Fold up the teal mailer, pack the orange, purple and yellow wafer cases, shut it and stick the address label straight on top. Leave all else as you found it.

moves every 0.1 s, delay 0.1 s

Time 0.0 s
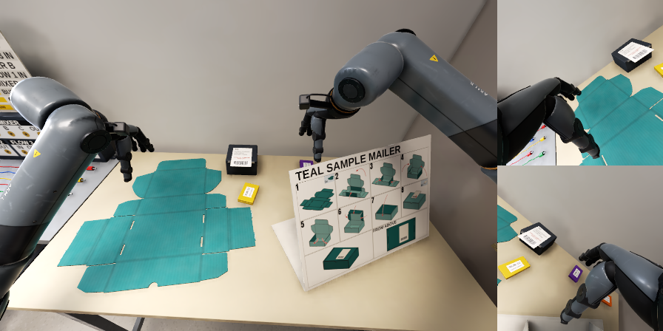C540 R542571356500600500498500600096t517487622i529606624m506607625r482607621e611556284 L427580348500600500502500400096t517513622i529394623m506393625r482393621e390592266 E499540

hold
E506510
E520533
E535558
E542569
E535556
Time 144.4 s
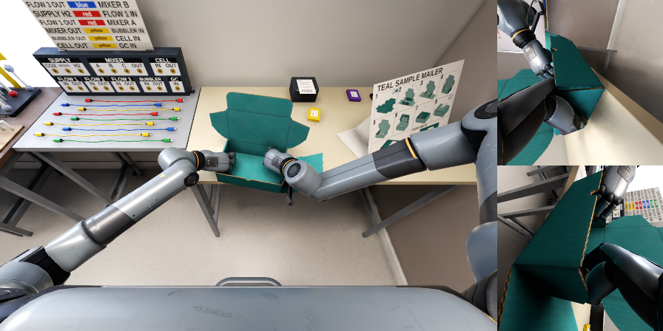C555 R528646356534571561413499550022t516524623i525563625m506563624r486561620e597551301 L476649359508571570401499511005t516463623i525442623m506440624r486438620e399604258 E500555

R496494498t501495500i500503500m500504500r499512501
R490482487t501496500r499511501
R488475479497499501500i500502500m500502500r500504500
R491475478493497502500t500499500r500497500e508476493
R497480483489495503500t500503500
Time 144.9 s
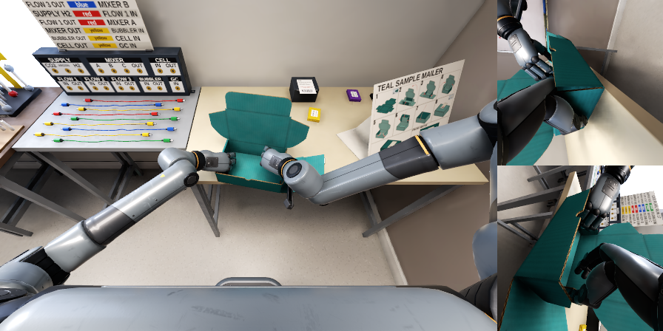C555 R525637349533574559413499549034t517518623i525567625m506568624r485573621e599547300 L476649359508571570401500511005t516463623i525442623m506440624r486438620e399603258 E500555

R504488490486493504500t500509499i500498499m500499499
R508493494484492506500t500504500i500501500m500501500
R510495495484492506500t500502500i500501500m500501500
R509495496484492506500t500500501i500503501m500502501
R509495496484492506500t500501500i500502500
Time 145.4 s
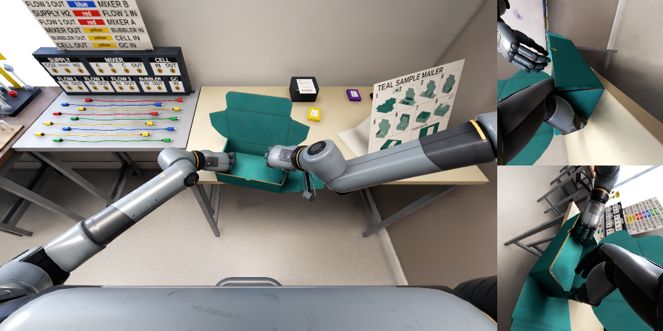C555 R527631341517590540406502534030t517523623i525569625m506569624r485570621e608532290 L476649359508570571401499511005t516463623i525442623m506440624r486438620e399604258 E500555

R509495496484492505500t500501500m500501500r500501500
R508495496484492505500i500501500
R507500498485493505500i500499500m500499500r500499500
R506510499488495504500i500499500r500499500
R504519501493497502500t500502500m500499500r500498500
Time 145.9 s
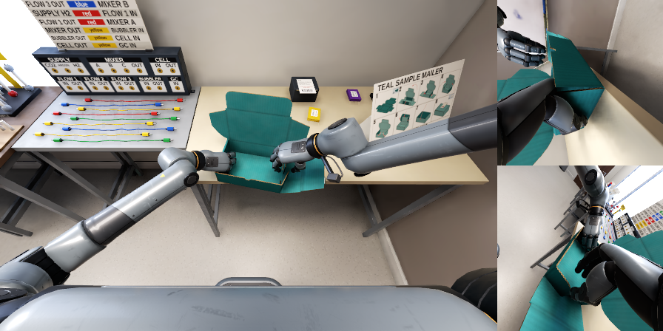C555 R531629337504598518402500522029t517524623i526570625m506570625r485570621e606523288 L476649359508570571401499511005t516463623i525442623m506440624r486438620e399604258 E500555

R501525502t500509498i500496499m500498499
R499527503t500501500i500499500m500499500r500497500
R498525503499500500500t501508498i500495499m500497499 L497518501
R497518503t500498501i500500501m500499501
R496509503t500501501i500497501m500496501r500496500
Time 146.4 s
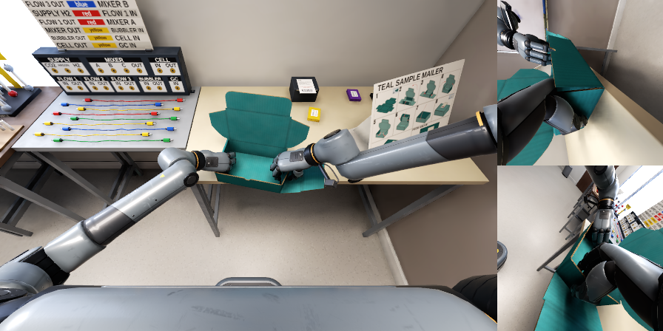C555 R531641336503599513402500520020t517530622i525566624m506567624r486566621e606532292 L476649359508570571401499511005t516463623i525442623m506440624r486438620e399604258 E500555

Rt499498501i500499500m500499500
R498501503t501512497i499492498m500496498
Rt500501500i500497500m500497500r500498500
Rt500502501i500497501m500496501r500495500
Rt499499502i500498501m500497501
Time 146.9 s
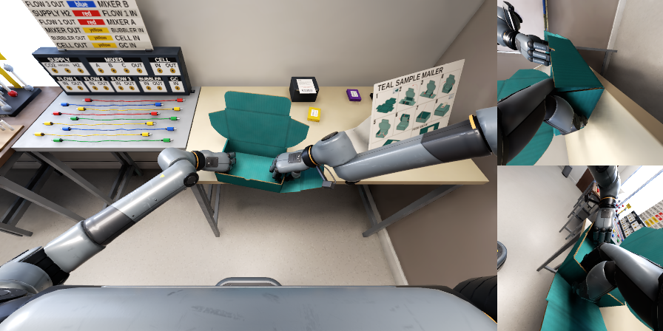C555 R530642336503599514402500520012t517534623i525561624m506563624r486562621e606534292 L476649359508570571401500511005t516463623i525442623m506440624r486438620e399603258 E500555

Rt500503501i499495500m500495500r500495500
Rt500505500i499494500m500494500r500495500
Rt500507500i499494500m500494500r500495500
Rt500506500i499494500m500494500r500495500
Rt501507498i500495498m500498499r501494500
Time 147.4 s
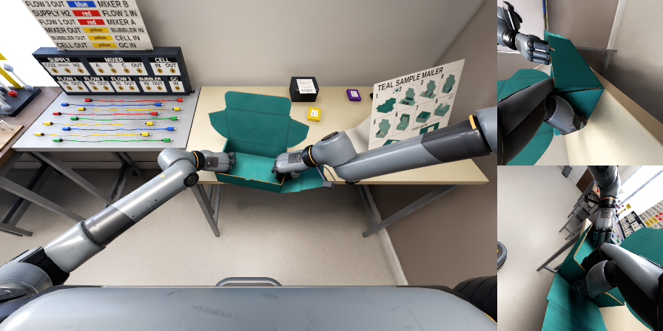C555 R530642336503599514402500520002t517537624i524555626m506555625r487554621e606534292 L476649359508570571401499511005t516463623i525442623m506440624r486438620e399604258 E500555

Rt502519492i499488494m500496497
Rt504531484i498481490m500493495
Rt505533482i498478489m500492495r500494497
Rm500491496
Ri498477489
